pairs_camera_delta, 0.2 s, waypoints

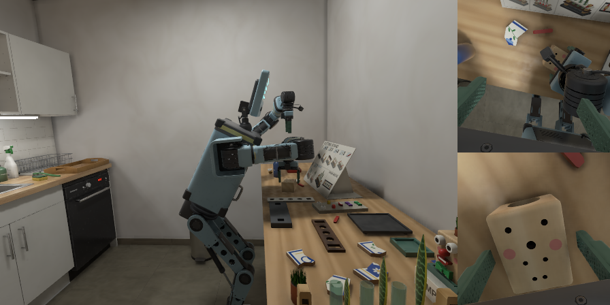R 365 173 1483, 6 99 13, 92 0 -40, 98. L 375 -137 1536, 6 99 14, -11 15 -98, 110. Base. Camera 451, -5 -99 -14

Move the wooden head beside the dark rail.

R: position x=+1 y=+16 z=+2 | L: position x=+0 y=+0 z=+0 | base forward=+0 left=+0 turn_left=+0.0
